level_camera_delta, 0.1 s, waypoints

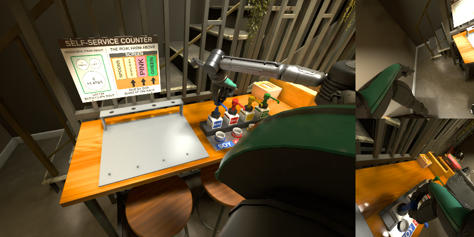R 186 342 603, -1 100 1, 73 0 68, 20, tips 15 28 124, 24 63 126, 5 63 125, -10 43 56, -22 42 51. L -492 -13 -126, 0 100 0, 71 0 -71, 96, tips 15 12 123, 21 -106 124, 4 -106 125, -13 -107 122, -28 -104 102. Base. Head -45 36. Camera 524, 0 59 81, 100 -1 0

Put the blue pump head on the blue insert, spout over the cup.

R501510502501501501486t502519494i498489496m500492497r500500500l501499500 L500500500500500500500 B500500500 E501500
